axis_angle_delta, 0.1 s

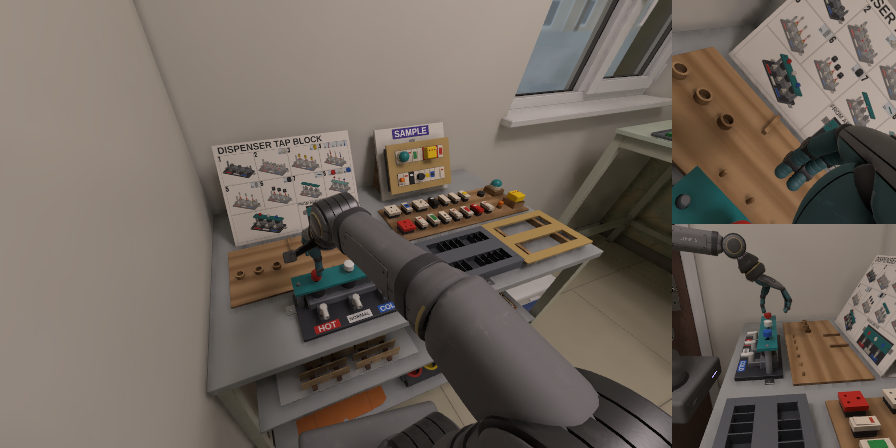R 422 113 124, -1 0 -100, 98 18 -1, 56, tips 12 3 104, 18 71 106, 3 71 105. Camera 24 142 537, 77 -15 -62, -20 -98 0

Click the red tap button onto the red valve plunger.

position: -1.5 -2.3 3.5; rotation: -0.05 -0.20 0.98 2.6; gripper: 6.9; thumb: 0.0 -0.7 0.0; index: 0.0 0.4 0.0; middle: 0.0 0.5 0.0
